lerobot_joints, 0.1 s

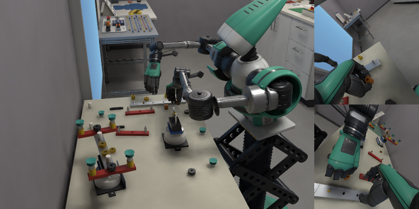R joints 114 101 -96 120 118 -71 -47, 389 -336 100, 0 0 -100, 44 90 0, 44, tips 15 17 125, 21 76 126, 4 76 125, -12 76 122, -28 80 109. L joints 95 -7 -90 96 75 -55 15, 291 -275 43, 0 0 -100, 0 100 0, 8, tips 14 -34 124, 22 -62 126, 4 -52 124, -12 -52 122, -28 -54 109. Torso joints 197. Base. Camera 788 1196 786, -23 -87 -44, -96 27 -3
{"right_j1.pos": 114.4, "right_j2.pos": 100.8, "right_j3.pos": -96.5, "right_j4.pos": 119.6, "right_j5.pos": 117.8, "right_j6.pos": -71.2, "right_j7.pos": -47.4, "right_grip.pos": 46, "right_thumb_x.pos": 14.7, "right_thumb_y.pos": 17.0, "right_thumb_z.pos": 124.6, "right_index_x.pos": 20.7, "right_index_y.pos": 75.9, "right_index_z.pos": 125.8, "right_middle_x.pos": 4.2, "right_middle_y.pos": 76.0, "right_middle_z.pos": 125.4, "right_ring_x.pos": -12.3, "right_ring_y.pos": 76.5, "right_ring_z.pos": 121.7, "right_little_x.pos": -27.7, "right_little_y.pos": 79.5, "right_little_z.pos": 109.4, "left_j1.pos": 94.6, "left_j2.pos": -6.8, "left_j3.pos": -89.6, "left_j4.pos": 95.6, "left_j5.pos": 75.3, "left_j6.pos": -55.4, "left_j7.pos": 15.1, "left_grip.pos": 8, "left_thumb_x.pos": 14.4, "left_thumb_y.pos": -34.4, "left_thumb_z.pos": 123.8, "left_index_x.pos": 21.5, "left_index_y.pos": -61.7, "left_index_z.pos": 126.1, "left_middle_x.pos": 3.9, "left_middle_y.pos": -52.4, "left_middle_z.pos": 124.1, "left_ring_x.pos": -12.3, "left_ring_y.pos": -52.0, "left_ring_z.pos": 121.6, "left_little_x.pos": -27.8, "left_little_y.pos": -53.6, "left_little_z.pos": 109.3, "t1.pos": 197.1, "forward.pos": 0.0, "left.pos": 0.0, "turn_left.pos": 0.0}

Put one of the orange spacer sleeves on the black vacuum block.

{"right_j1.pos": 114.5, "right_j2.pos": 100.7, "right_j3.pos": -96.4, "right_j4.pos": 119.6, "right_j5.pos": 117.7, "right_j6.pos": -71.2, "right_j7.pos": -47.3, "right_grip.pos": 38, "right_thumb_x.pos": 15.7, "right_thumb_y.pos": 25.0, "right_thumb_z.pos": 123.6, "right_index_x.pos": 20.7, "right_index_y.pos": 70.9, "right_index_z.pos": 124.8, "right_middle_x.pos": 4.2, "right_middle_y.pos": 74.0, "right_middle_z.pos": 125.4, "right_ring_x.pos": -12.3, "right_ring_y.pos": 75.3, "right_ring_z.pos": 121.7, "right_little_x.pos": -27.7, "right_little_y.pos": 76.3, "right_little_z.pos": 109.4, "left_j1.pos": 98.4, "left_j2.pos": -1.7, "left_j3.pos": -86.2, "left_j4.pos": 99.9, "left_j5.pos": 80.8, "left_j6.pos": -57.8, "left_j7.pos": 13.1, "left_grip.pos": 0, "left_thumb_x.pos": 17.1, "left_thumb_y.pos": -47.7, "left_thumb_z.pos": 119.3, "left_index_x.pos": 20.4, "left_index_y.pos": -48.0, "left_index_z.pos": 121.6, "left_middle_x.pos": 4.0, "left_middle_y.pos": -51.1, "left_middle_z.pos": 123.5, "left_ring_x.pos": -12.3, "left_ring_y.pos": -52.1, "left_ring_z.pos": 121.6, "left_little_x.pos": -27.7, "left_little_y.pos": -53.6, "left_little_z.pos": 109.3, "t1.pos": 197.0, "forward.pos": 0.0, "left.pos": 0.1, "turn_left.pos": 0.0}
